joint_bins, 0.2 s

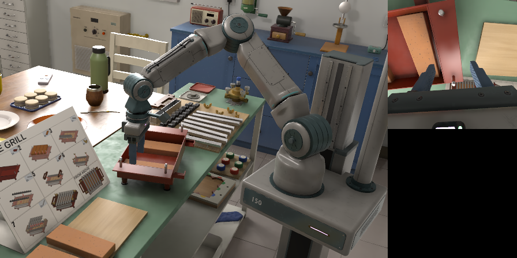R joints -76 -50 -115 105 -52 62 45, 317 -428 145, 0 0 -100, 89 46 0, 66. Torso joints 501. Base. Camera 1155 412 802, -72 -54 -43, -63 78 7

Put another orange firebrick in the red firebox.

104 125 124 116 130 133 146 154 128 128 128 128
